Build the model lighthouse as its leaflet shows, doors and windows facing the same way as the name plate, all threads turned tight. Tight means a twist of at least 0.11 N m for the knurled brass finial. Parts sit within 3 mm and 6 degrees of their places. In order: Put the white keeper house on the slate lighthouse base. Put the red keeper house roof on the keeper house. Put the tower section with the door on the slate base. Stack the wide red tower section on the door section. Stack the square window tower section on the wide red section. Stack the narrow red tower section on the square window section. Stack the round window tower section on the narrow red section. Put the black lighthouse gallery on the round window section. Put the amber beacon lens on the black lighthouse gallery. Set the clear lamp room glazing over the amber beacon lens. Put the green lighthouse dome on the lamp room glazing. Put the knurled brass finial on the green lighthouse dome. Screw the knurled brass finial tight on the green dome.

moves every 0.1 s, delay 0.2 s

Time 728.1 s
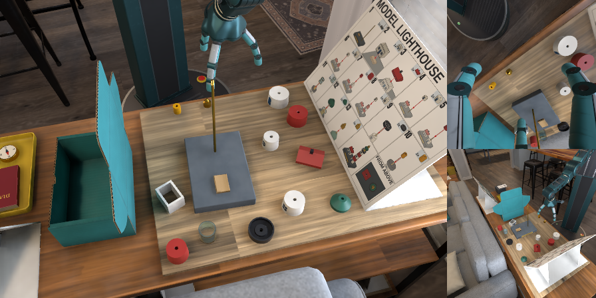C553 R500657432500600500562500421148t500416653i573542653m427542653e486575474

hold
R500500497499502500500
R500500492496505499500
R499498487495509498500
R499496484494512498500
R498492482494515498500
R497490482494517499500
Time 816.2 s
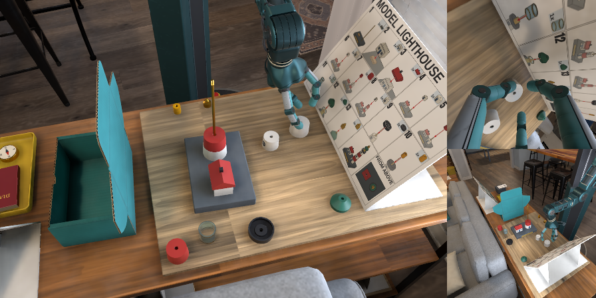C553 R549679416549586484555455429052t500480652i517510652m445532653e519610477

R500515499500500501500
R500511498
R499507498
R499503498
R499501498
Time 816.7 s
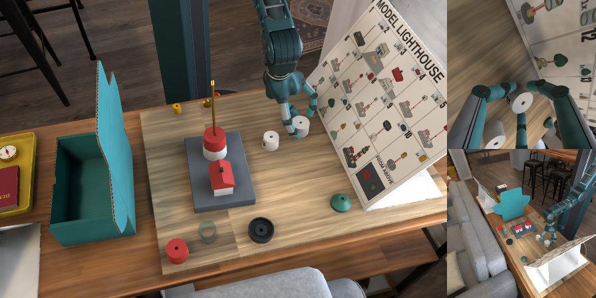C553 R549687416549586484555456429052t500480652i517510652m445532653e520608474

hold
hold
hold
Rt500503500i497499500m506496500
hold
Rt500503500m506496500
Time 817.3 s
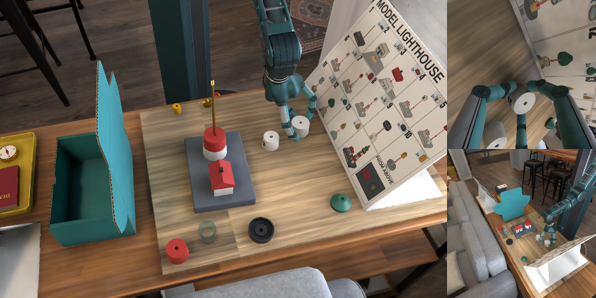C553 R549688415548586484555456429052t500480652i517510652m445532653e520607472

Rt500503500i497499500m506496500
Rt500503500m506496500
Rt500504500i497499500m506496500
Ri497498500m506496500
Rt500504500m506496500
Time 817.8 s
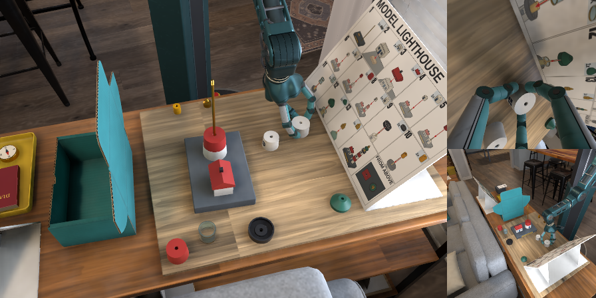C553 R549688415548586484555456429038t500485652i514508653m455526653e520607472

Rt500505500
Rt500505499i497498499
Rt500505498i496498499
Rt500504497
R500498500t500502497i495497498
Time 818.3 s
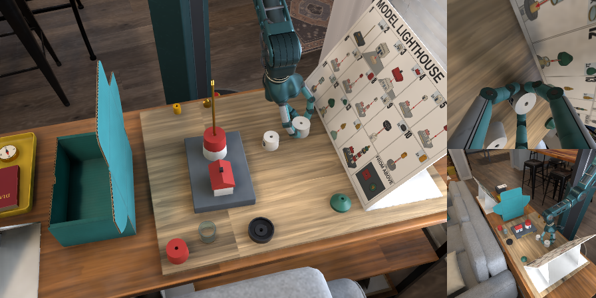C553 R549688415548586484555456429035t500488654i513507653m455526653e520607472

R500488500
R500477499500501500500
R497471493499506500500t500499502i498499499
R493470486499512501500t500500501
R491474481499517501500t500501501
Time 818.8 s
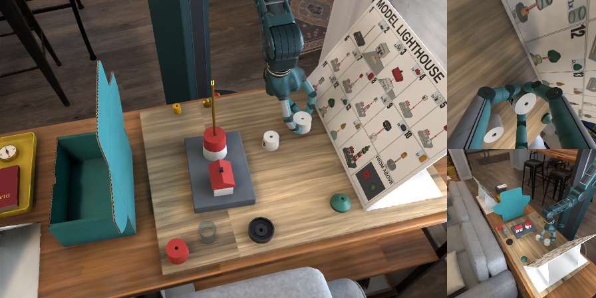C553 R549682415548586483554456428034t500489651i512507654m455526653e519608474

R490479478499519501500t500501500i498499498
R489483478499519502500t500500501i497498498
R489484478499518502500t500499500i496498498
R489484478499518501500
R488484479499519501500
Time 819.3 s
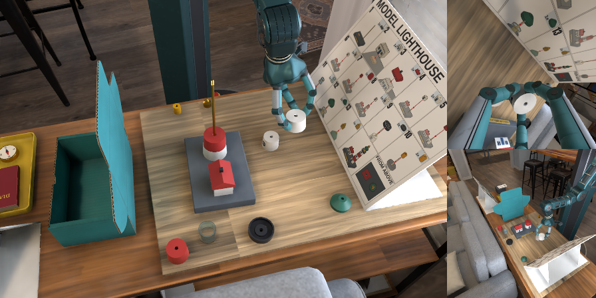C553 R543670403537587467530455415035t500488653i512507653m455526653e518608473

R488484480499519501500t500501499i497498499
R487483480499519501500t500501498i496498498
R487482481499519501500t500502498i495497498
R487482481499518501500i494497497
R487482482499518501500t500501500
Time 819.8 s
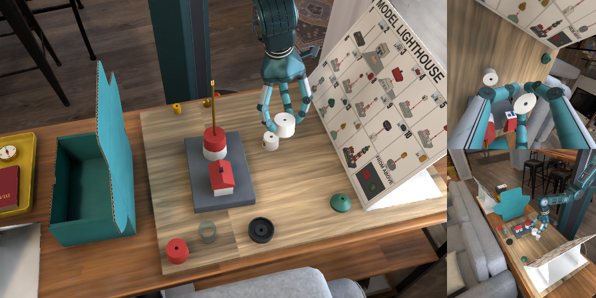C553 R536661392521587455499454411035t500488652i512507653m455526653e517605468

R486481482499519501500t500502500
R486480483499519501500
R486480484499519500500
R486479485499519500500
R485478485499519500500
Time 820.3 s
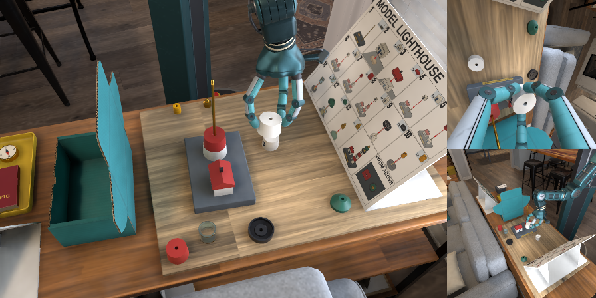C553 R529651383505586450472453416034t500489652i511506653m455526653e516601462

R485478487499519501500
R485478488499518501500
R486477489499518500500
R486477491499519500500
R486478492498519500500
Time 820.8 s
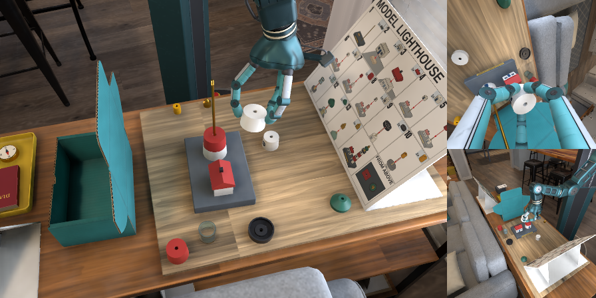C553 R520640375486586450445451432034t500489652i511506653m455526653e515596456

R486479494498519500500
R486479497499519499500
R485481500499519499500
R485483502499518499500
R485484504499518499500
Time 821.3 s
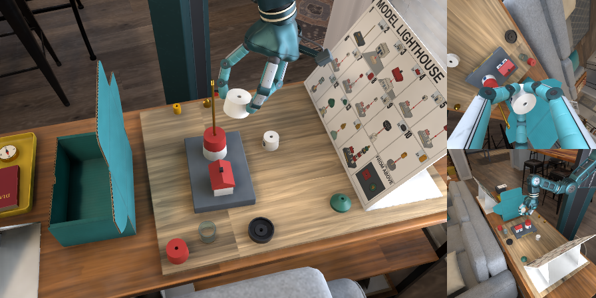C553 R511627371468585458422451460034t500489652i511506653m455526653e514591451

R486486506499519499500
R487489508499519500500
R488490510499519499500
R488492511499519499500
R489494512499518499500
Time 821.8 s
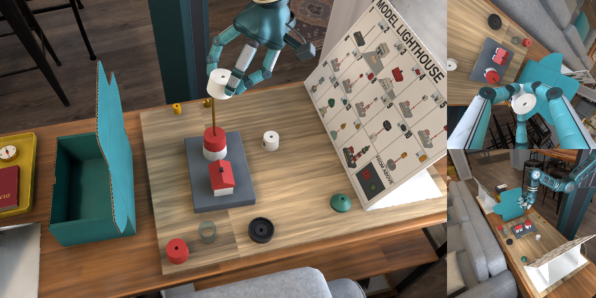C553 R504620374458585468413452488034t500489652i511506653m455526653e513590450

R490495513498517499500
R491496512499515499500
R493499511499513499500
R496506508500508499500
R498512504500504500500
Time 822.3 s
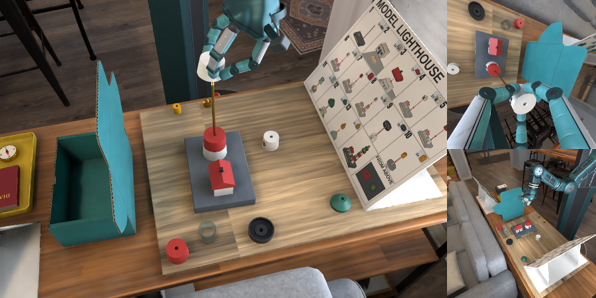C553 R498616381452585481413455518034t500489652i511506653m455526653e511592452

R499509501
hold
hold
R501500500500500499500
R501501500500500498500
R500502500501500497500
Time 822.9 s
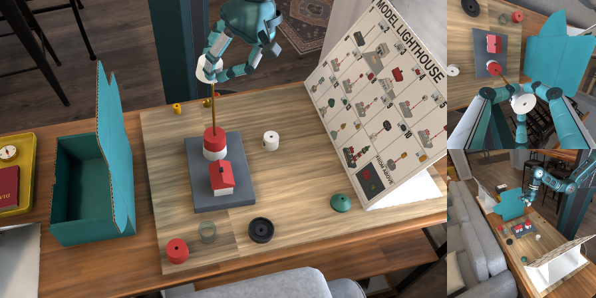C553 R497620383451586485414455525034t500489652i511506653m455526653e511594454

R500502500501500496500
R501502499501500495500
R501502499501500495500
R501503499501500496500
R501503500501500497500
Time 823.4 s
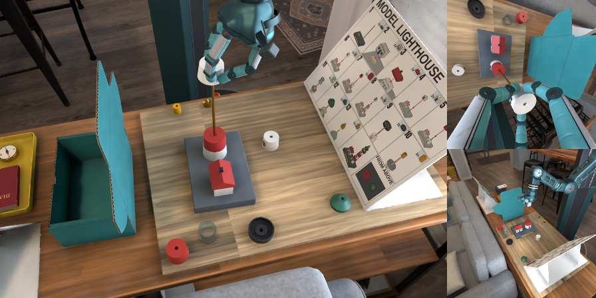C553 R497621383456589486412460525034t500489652i511506653m455526653e510594454

R500504500
R500505500
R500505501
R500504501
R500504500
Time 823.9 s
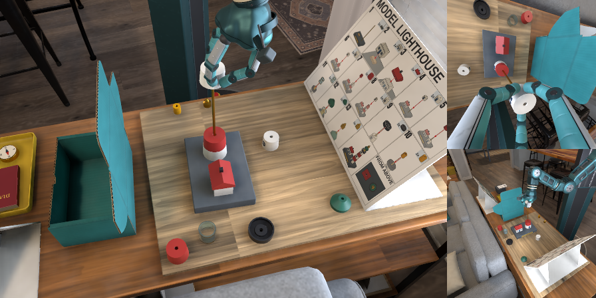C553 R497623383460591487410464524034t500489652i511506653m455526653e508593453

R500503500
hold
hold
hold
R500508500
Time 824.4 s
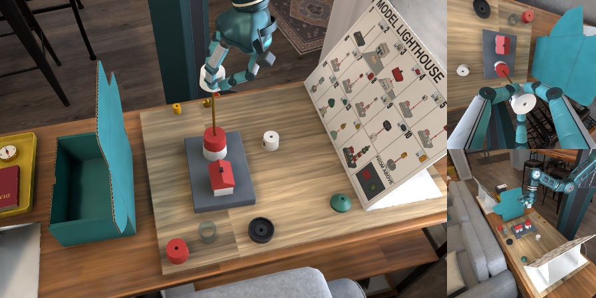C553 R497625383460591487410464524034t500489652i511506653m455526653e508594454

R500516500
R500524500
R501530500
R501535500
R501537500
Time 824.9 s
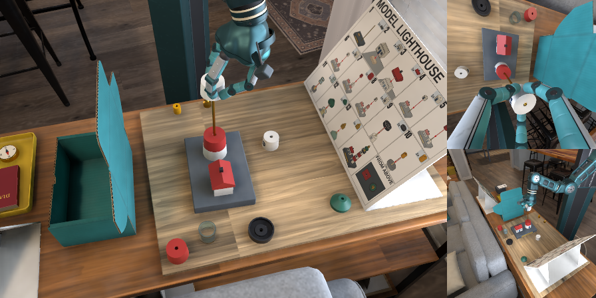C553 R497631383460591487410464524034t500489652i511506653m455526653e509596456

R501538500
R501538501
R500534500
R500530500
R501525500
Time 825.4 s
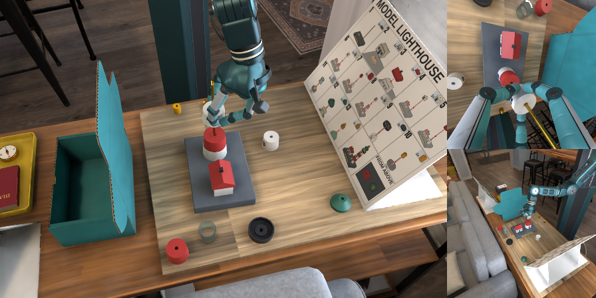C553 R497653383460591488410463524034t500489652i511506653m455526653e509599460

R501520501
R500514500
R500510500
hold
R501501500
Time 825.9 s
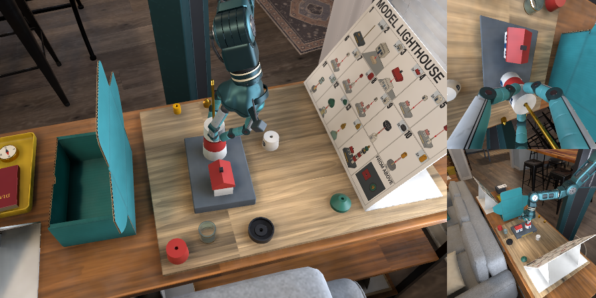C553 R497665383460591487410464524034t500489652i511506653m455526653e509599460

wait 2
Rt500497500i503501500m494504500
hold
Rm494504500
Rt500497500i503501500m494504500
Rt500496500
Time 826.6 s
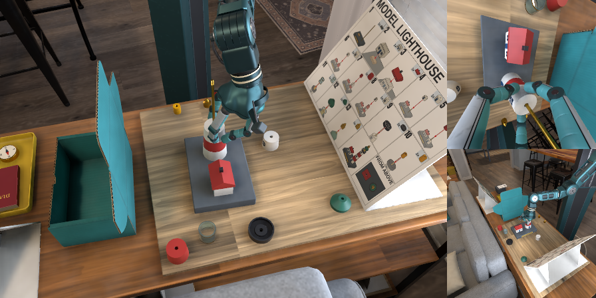C553 R498666383460591487410464524040t500487652i513507653m450529653e509599460

Rt500495500i503502500m497502499
Rt500496501
Ri502501500
hold
Rt500499500
hold
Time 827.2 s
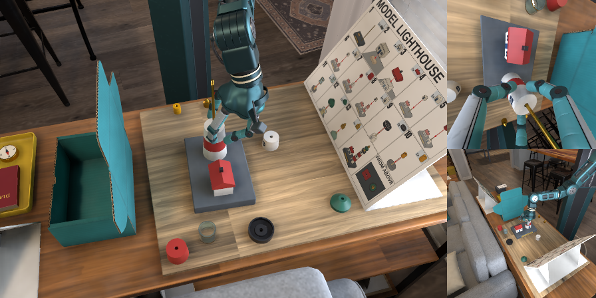C553 R498665383460591487410464524051t500481653i516510652m445532653e509599460

hold
Rt500503500i497499500m506496500
hold
Rm506496500
Rt500503500i497499500m506496500
Rt500504500m506496500
Rt500504500i497499500m506496500
Rt500503500i497498500m506496500
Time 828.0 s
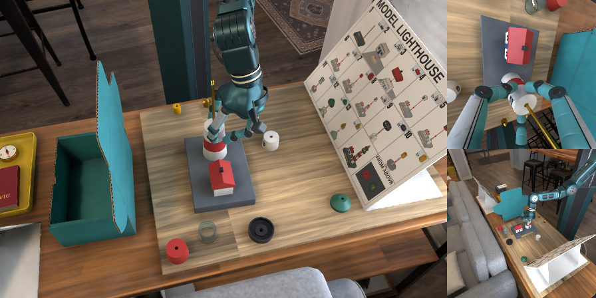C553 R498665383460591487410464524043t500483652i514508653m451528652e509599460

hold
R500500500i497498500
Ri496498499
Ri495497498
hold
Rt500502500m506496500
Ri496498498
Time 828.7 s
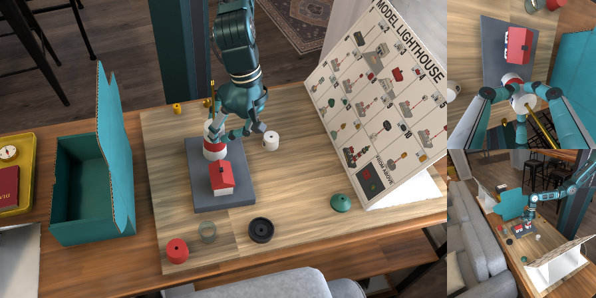C553 R497665383460591487410464524035t500488653i512507654m455526653e509599460

hold
Rt500502499i497498498
Rt500503499
Rt500504499
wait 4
R500499500
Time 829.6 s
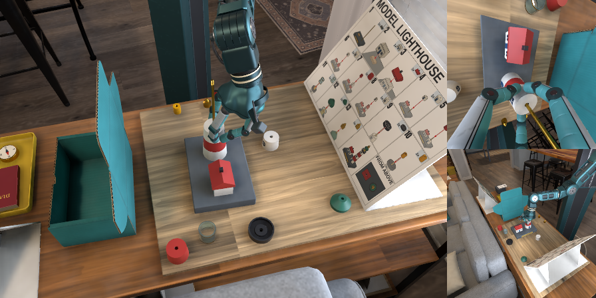C553 R498665383460591487410464524033t500491653i511506653m455526653e509599460

R501499500500499500500
R501499501500496500500
R501499501500494500500
R501500502500493500500
R501501501500493500500
R501501501
R500500500500499500500
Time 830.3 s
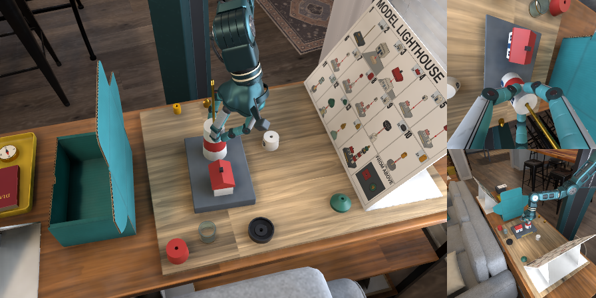C553 R498665383461591484408464517033t500491653i511506653m455526653e509600461

R500500500
hold
Rt500497500i503501500m494504500
hold
hold
Rt500497500i503501500m494504500
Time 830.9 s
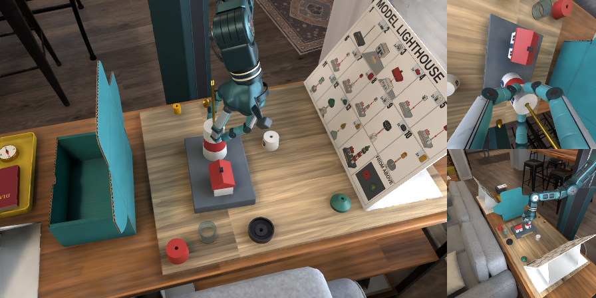C553 R498665383462591483408464514035t500490652i512507653m453527653e509600461

Rt500497500i503501500
hold
Rt500497499i503502500
Rt500497500i502501500
Rt500496500m500500499
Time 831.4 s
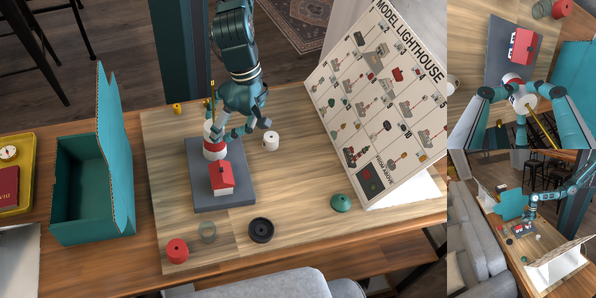C553 R498665383462591483408464514047t500486652i515509653m445532653e509600461

Rt500496501
hold
hold
R504491501
R508482502
R510479502
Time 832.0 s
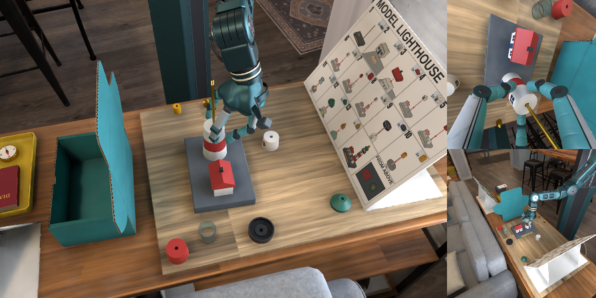C553 R498665383462591483408464514051t500481653i517510653m445532652e509600461

R510481501
R506488501
R502496500
hold
hold
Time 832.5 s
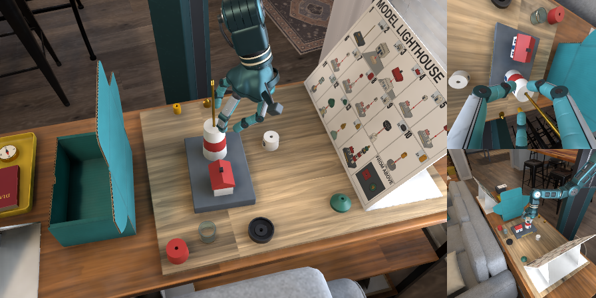C553 R503656384462591482408464514051t500480653i517510653m445532652e511601462

R507493493499502498500t500496500i503502500m503498501
R514484485497504495500m508495501
R516476477495505494500m511494500
R513471471494505494500m510494500
R505465465493505494500m510494500
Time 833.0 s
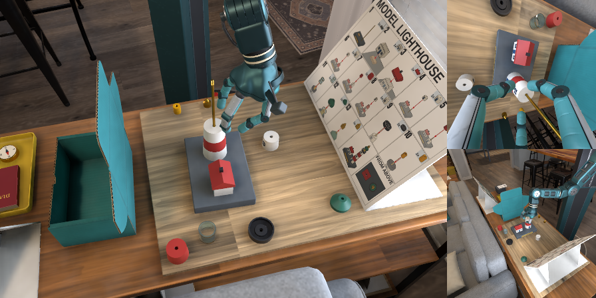C553 R506653381464592482407467517053t500478653i519511653m448530653e511599460

R496463463492505494500m510494500
R486462464491505496500m510494500
R479463467491505497500m511494500
R476463468491504498500m511494500
R474463470491504499500m511494500
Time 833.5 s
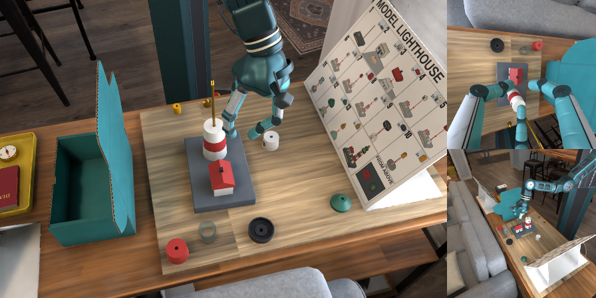C553 R507635362471592473407480530042t500477653i520511653m464521653e509588448

R472463471491504499500t500501499i499500499m502499499
R470463473491504499500t500504498i495497498m503498498
R470462474491504499500t500500499i501500500m505497500
R470462476491504499500t500499500
R470463478490503500500t500498501
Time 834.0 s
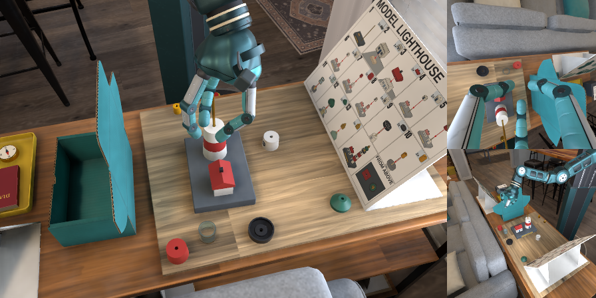C553 R492614345471587460409488540032t500478652i519511652m474515652e502575439

R471465481491503500500t500499501
R474468484492503500500
R478472486492503500500
R483478490494503500500
R487483493496502500500
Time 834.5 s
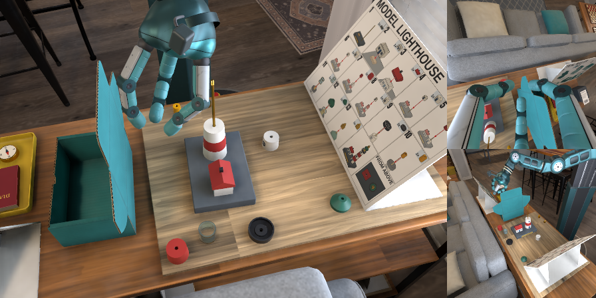C553 R478597334470581450412496546030t500477652i520512652m479512653e493560435

R493491496
R498497499499500500500
hold
hold
hold
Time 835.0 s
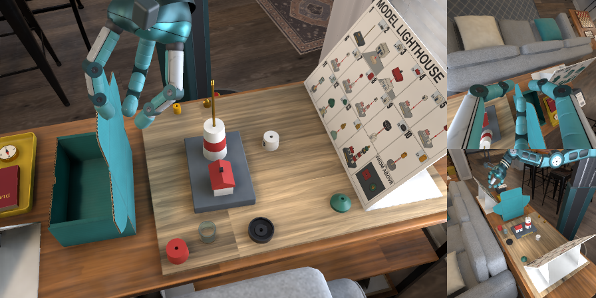C553 R470588330468577445413500550030t500477653i520512652m480512653e491555433

R501502500
R500505500e500506500
R500509500e501509500
R500512500e500513500
R500514500e500516500
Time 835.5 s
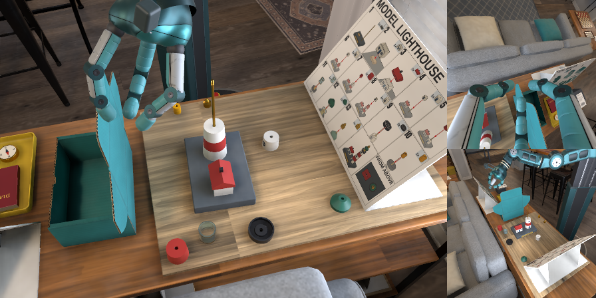C553 R471589330468577444413500549030t500477653i520512652m480512653e491556434

R500519500e501519501
R500521500e500521501
R501525500e500524501
R500527500e500526501
R500527500e500525501
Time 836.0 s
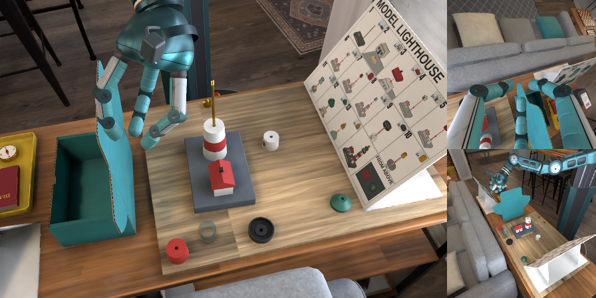C553 R471599330468577444413500550030t500477653i520512652m480512653e491565434

R500525501e500524501
R500521501e500522500
R500520500e500522500
R500521500e500522500
R500522500e500523500
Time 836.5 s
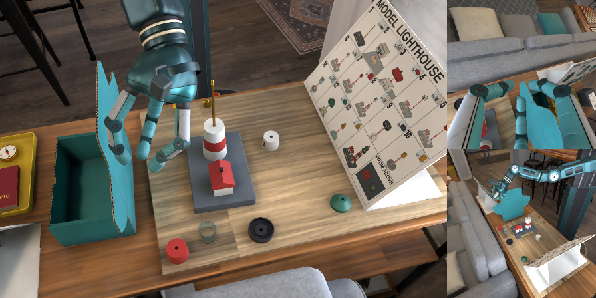C553 R471613330468577444413500549030t500477653i520512652m480512653e491578434

R500522500e500523500
R500522500e500523500
R500523500e500523500
R501523500e500523500
R501523500e500523500
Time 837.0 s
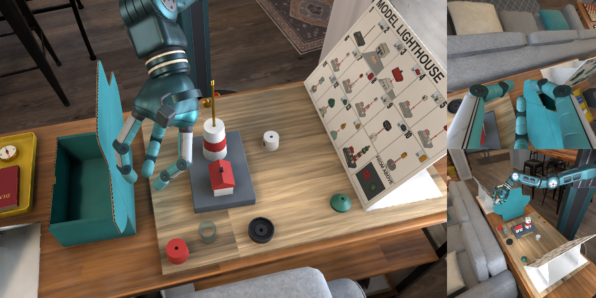C553 R470625330468577444413500550030t500477653i520512652m480512653e491590434

R500523500e500524500
R500523500e500524501
R500521501e500523500
R500521500e500522500
R500522500e500522500
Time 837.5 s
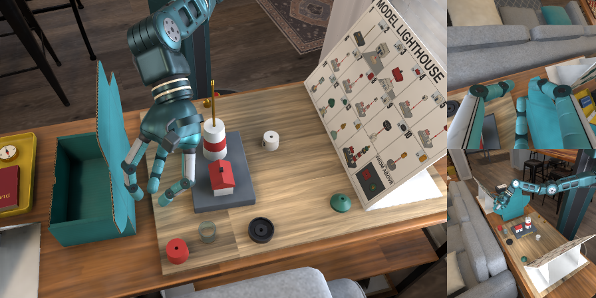C553 R471638330468577444413500550030t500477653i520512652m480512653e491603434

R500523500e500523500
R500522500e500523500
R500523500e500523500
R500522500e500523500
R500522501e500524500
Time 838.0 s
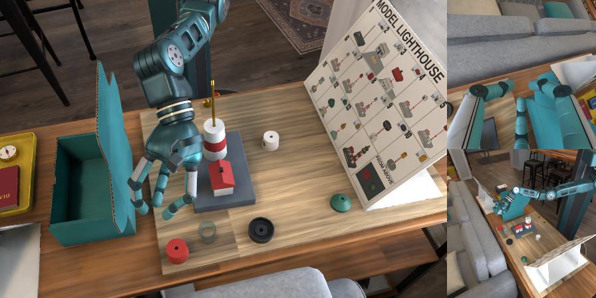C553 R471650330468577444413500549030t500477653i520512652m480512653e491615434

R500522500e500524500
R500524500e500523500
R500523500e500523500
R500522500e500523500
R500522500e500523500
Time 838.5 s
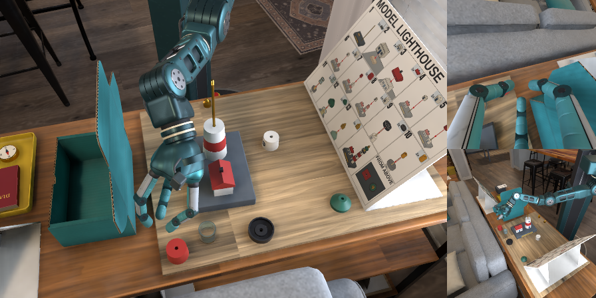C553 R471663330468577444413500550030t500477653i520512652m480512653e491628434

R500521500e500523500
R500519500e500522500
R500516500e500520500
R500512500e500515501
R500508500e500509501
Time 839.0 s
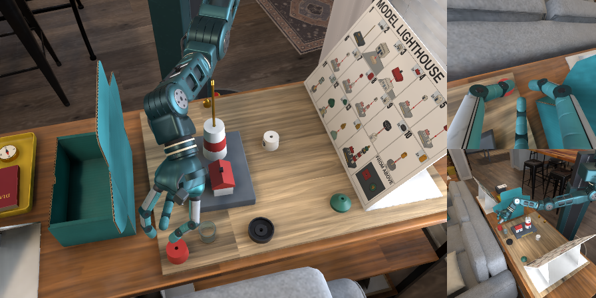C553 R471674330468577444413500549030t500477653i520512652m480512653e491640434

R500505500
hold
hold
hold
Rt500483500i495497500m505497500
Rt500479502
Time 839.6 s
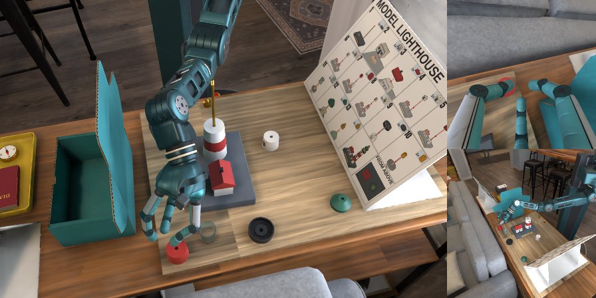C553 R471677330468577444413500549030t500477653i520512652m480512653e491644433

Rt500478501
Rt500478500i498499500
Rt500483499
hold
Rt500496499
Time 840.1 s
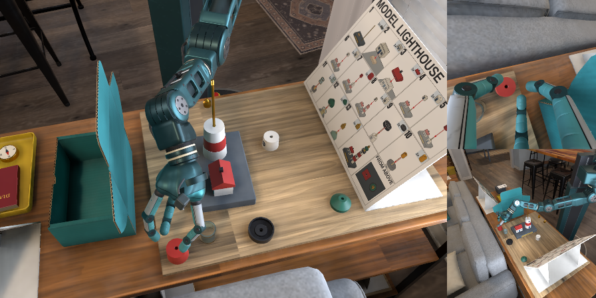C553 R471677330468577444413500549040t500451654i515509652m484509653e491644433

hold
hold
R501508501
R502517501
R502521501
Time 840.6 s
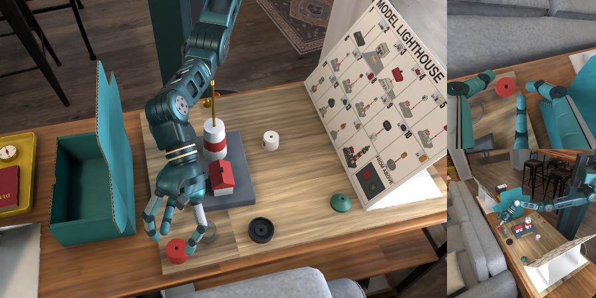C553 R471677330468577444413500550047t500441653i515509653m485509653e491644433

R501519500
R501516500
R501512500
R502507499
R502503499
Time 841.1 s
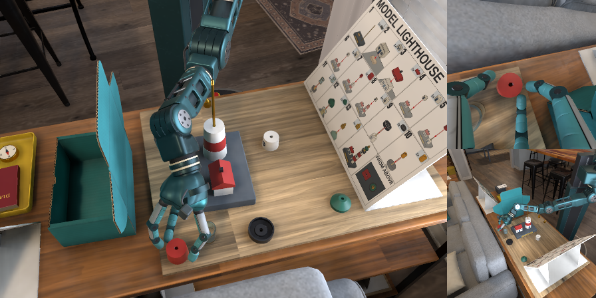C553 R471687330468577444413500549047t500441653i515509653m485509653e491648434

hold
hold
R500500500
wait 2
Rt500510500i497499500m503499500
hold
Rt500510500
